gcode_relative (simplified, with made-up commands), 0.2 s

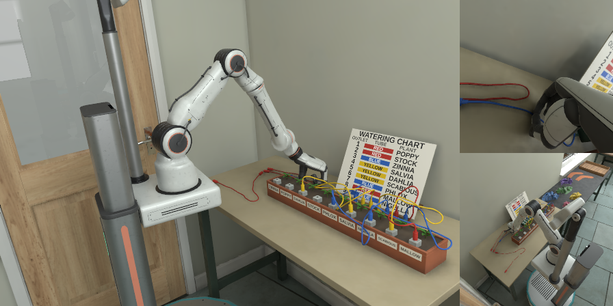R 681 28 799, 0 0 -100, 95 -31 0, 0, tips 24 58 156, 27 76 158, 9 61 105, -14 57 94, -31 55 84. Base. Camera -261 -1296 1558, 36 87 -33, 90 -41 -10

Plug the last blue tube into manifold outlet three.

M100 (thumb) 0.2 4.0 -3.8
M100 (index) 0.3 -4.5 -3.8
M100 (middle) 0.2 0.7 -3.5
M100 (ring) 0.0 1.0 -3.0
M100 (little) 0.7 1.0 -3.2
